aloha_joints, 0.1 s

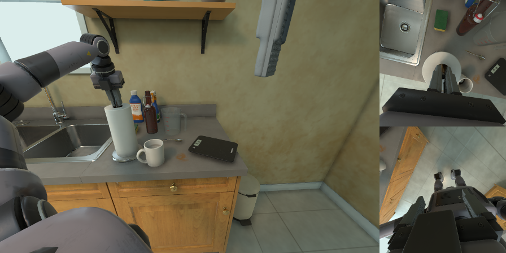R joints 161 -9 -111 56 -15 108 -117, 276 48 1323, 0 0 -100, 0 -100 0, 94. L joints 5 109 12 71 -86 97 31, 355 665 1166, 21 23 -95, 75 -66 1, 11. Torso joints 368. Camera 128 61 1324, 68 60 -43, 66 -75 0
[0.089, 1.905, 0.216, 1.242, -1.503, 1.692, 0.547, 0.12, 2.815, -0.149, -1.944, 0.978, -0.263, 1.892, -2.037, 1.00, 0.368]

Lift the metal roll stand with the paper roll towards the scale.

[0.066, 1.934, 0.234, 1.213, -1.479, 1.700, 0.534, 0.00, 2.817, -0.144, -1.944, 0.985, -0.263, 1.890, -2.036, 1.00, 0.368]
